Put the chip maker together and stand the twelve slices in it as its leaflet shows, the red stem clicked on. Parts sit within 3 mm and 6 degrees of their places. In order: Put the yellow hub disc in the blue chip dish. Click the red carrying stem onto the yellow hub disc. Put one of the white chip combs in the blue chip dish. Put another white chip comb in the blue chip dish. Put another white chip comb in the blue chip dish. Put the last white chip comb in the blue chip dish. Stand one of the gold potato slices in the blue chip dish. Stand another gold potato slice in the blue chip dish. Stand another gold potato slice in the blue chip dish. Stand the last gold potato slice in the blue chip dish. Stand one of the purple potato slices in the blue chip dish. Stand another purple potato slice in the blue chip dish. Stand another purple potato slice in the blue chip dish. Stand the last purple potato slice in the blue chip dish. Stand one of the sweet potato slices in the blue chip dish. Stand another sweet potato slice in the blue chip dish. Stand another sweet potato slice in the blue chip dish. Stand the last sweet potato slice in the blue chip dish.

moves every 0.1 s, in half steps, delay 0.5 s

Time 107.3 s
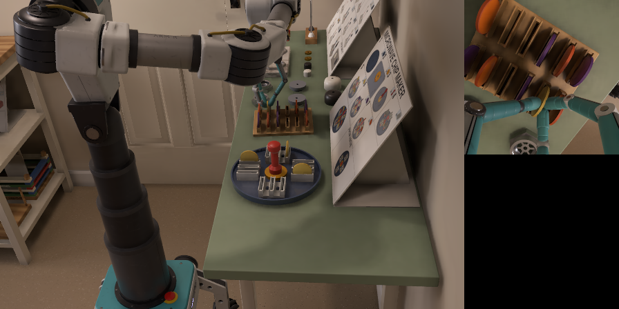C534 R510690592500600500400500507003t500493699i506506699m494506699e497612504

R454444376500504500500
R453456367500504500500
R456468362499504502500
R460480360499504502500
R467492358
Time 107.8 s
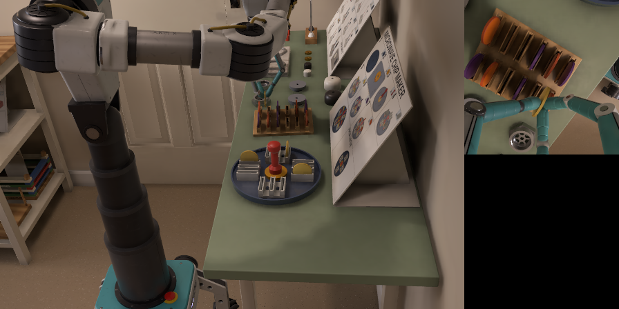C534 R507678587500600500400500507003t500492700i506505699m494505699e499607497

R474502356499504502500
R484510357
R495516356
R505522356497504503500m504495498
R514526359
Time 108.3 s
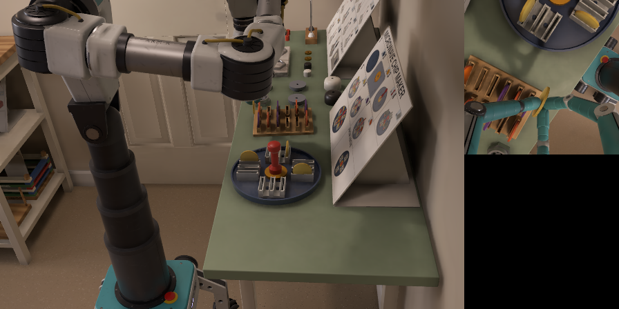C534 R499670561501600501401501510003t500493700i506505699m494505699e498604471

R518528360499504502500
R520530367497504500500
R517536391
R513538421497504500500
R507530456
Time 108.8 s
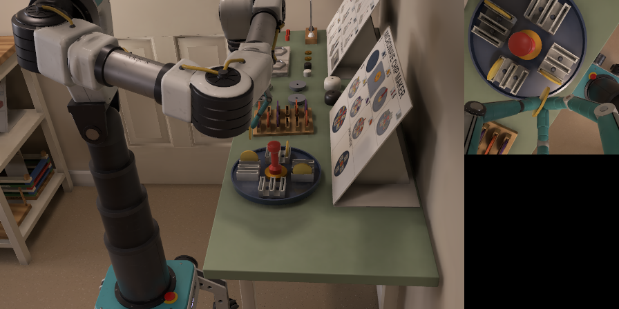C534 R497672532501600501401501512003t500493700i506505699m494505699e487604443

hold
R501506496
hold
R499500502
hold
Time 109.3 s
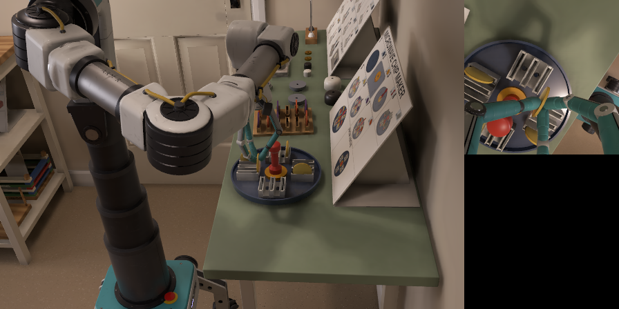C534 R501679507500600500401500515003t500493700i506505699m494505699e472605423

R499498502501500498500
R499504502
R500512500
R500518500i495495497m503494498
R500522500
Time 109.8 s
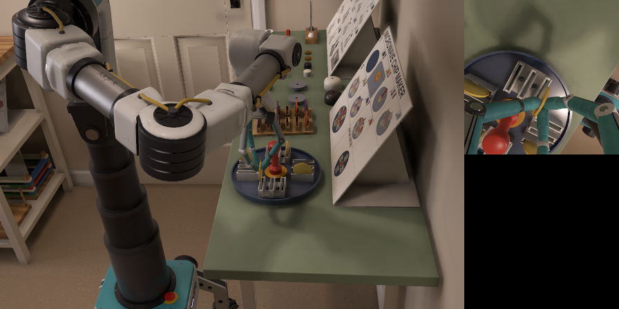C534 R502681504500600500401500516003t500493700i506505699m494505699e470606422

R499526502
R497528503
R497522503
hold
hold
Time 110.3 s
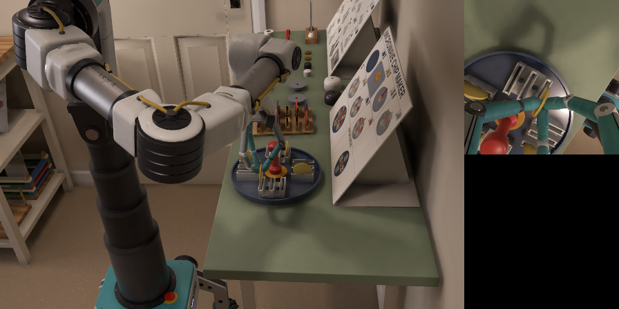C534 R502684504500600501401500516002t500492700i506505699m494505699e469607421

hold
hold
Rt500504499i498497499m502498499
Rt500500501i500500501m500500501
Rt500499500i501500500m499500500
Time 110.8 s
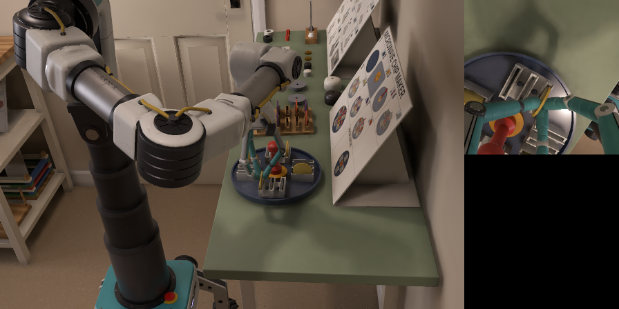C534 R502688504500600501401500516002t500492700i505505699m494505699e469609422

Rt500499499i501501499m498500499
Rt500498499i502501499m498501499
Rt500498500i503501500m497501500
Rt500497500i503501500m497502500
Rt500497500i502500501m498500501
R499486502500498500500i502500501
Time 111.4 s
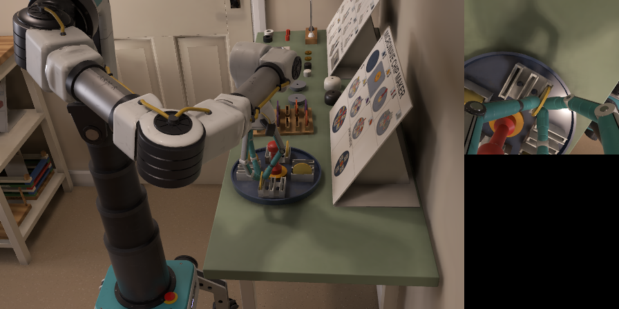C534 R502688504500600501401500516005t500490700i506506699m493505699e469609422

R499466502m499500501
R496446517i502500500m498501500
R489434543498498499500
R483432578e555474550
R478438605500496500500
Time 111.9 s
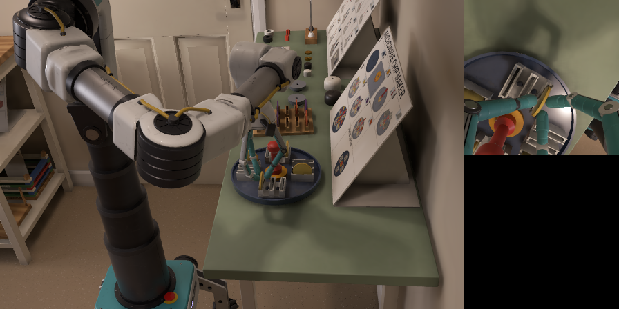C534 R502688504500600501401500516013t500486700i510507699m489507699e469609422

R478450624
R479462632499496502500
R486476636
R492488638500496500500
R496500639500496500500
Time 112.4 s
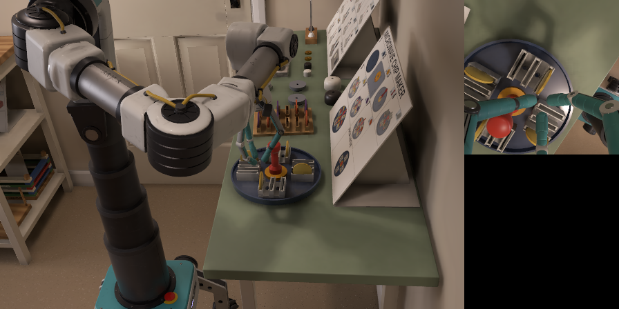C534 R501678511501600501401501514016t500486700i512507699m487508699e473606425

R502508639500494500500
R506516637
R512524637501494498500
R514530634
R517534631501496498500
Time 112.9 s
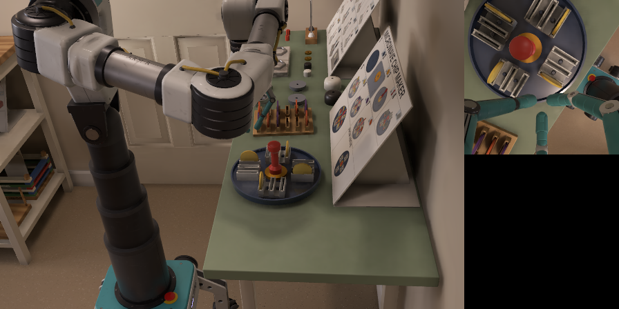C534 R498672536500600500401500512016t500486700i512507699m487508699e489605446

R514536615501496498500
R511540589
R506536558
R502524528501498498500
hold
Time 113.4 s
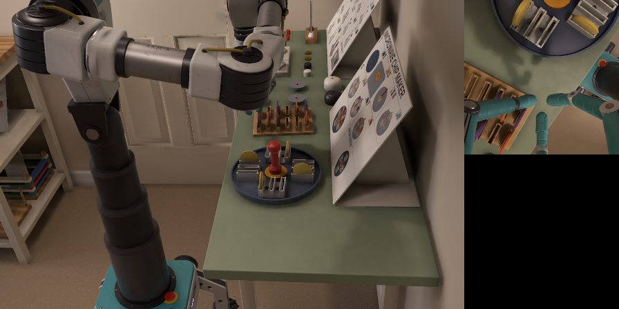C534 R500676563500600500400500508016t500486700i512507699m487508699e497608472

hold
hold
R499516502
R499532502
R499540502
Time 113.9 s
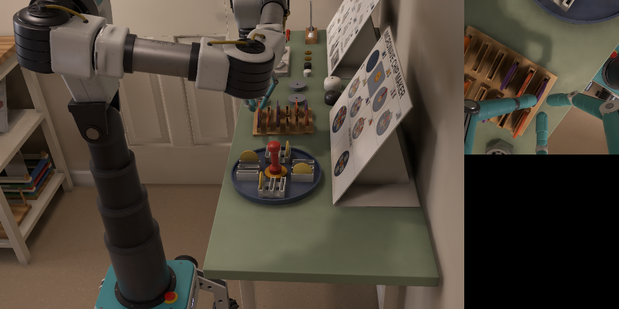C534 R502683577500600500400500507016t500486700i512507699m487508699e498611488

R499536502
hold
R497512503
hold
R497500503t500504500i498499500m502498500
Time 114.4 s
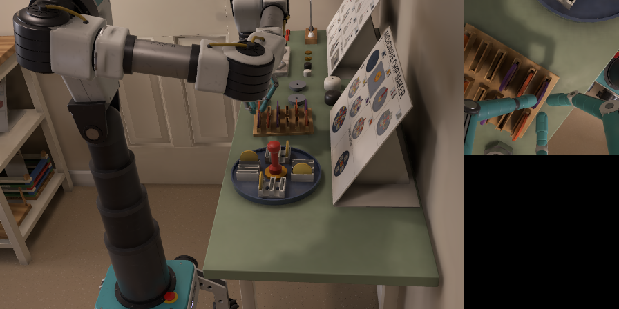C534 R502686577500600500400500506016t500486700i512507699m487508699e498612488

Rt500506500i496498500m504497500
Rt500506500i496498500
Rt500506500i496498500m504498500
Rt500501499i496497500m501500500
Ri495496500
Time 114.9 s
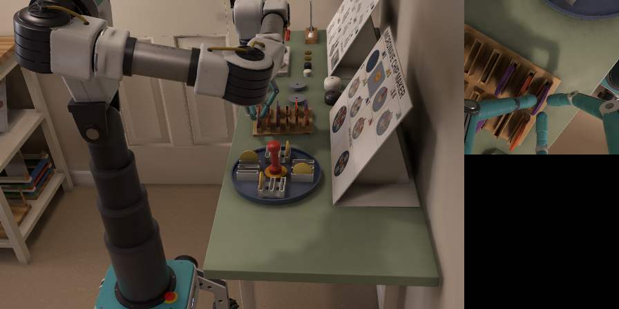C534 R502690577500600500400500506016t500486700i512507699m487508699e497615488

Ri495496499m499500499
Rt500507498i497497498m505497498
R499494502t500510497i495496497m508495497
R499478502m507495498
R497456497500502500500t500507498i494495497
